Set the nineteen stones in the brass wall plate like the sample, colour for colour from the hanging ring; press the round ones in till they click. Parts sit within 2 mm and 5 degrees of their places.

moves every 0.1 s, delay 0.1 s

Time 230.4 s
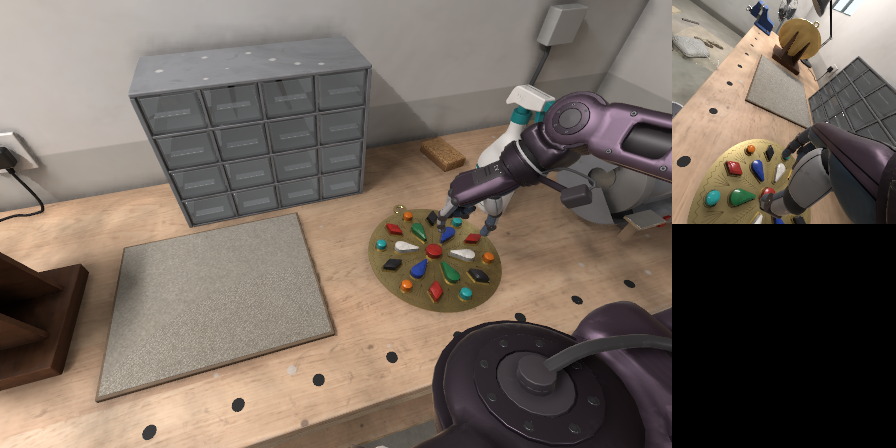C547 R548598337506600499402506517033t513508605i513571605m505536562r491534555l482533550e597543278 E457546

hold
hold
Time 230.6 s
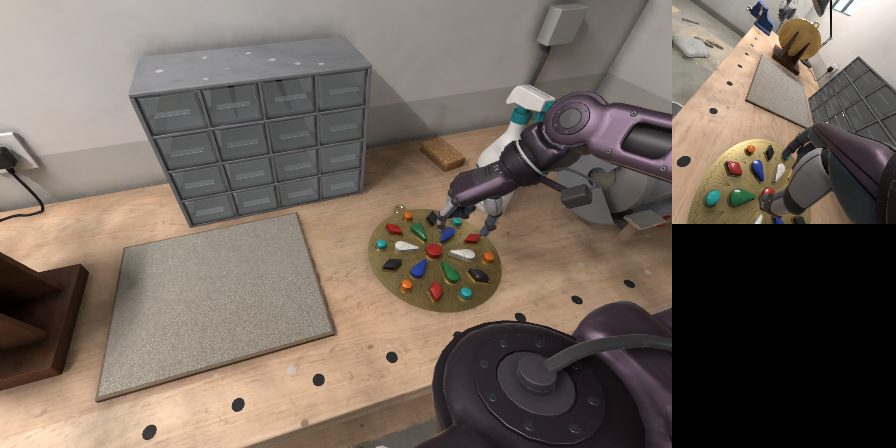C547 R548598337506600499402506517033t513508605i513571605m505536562r491534555l482533550e597543278 E457546

done
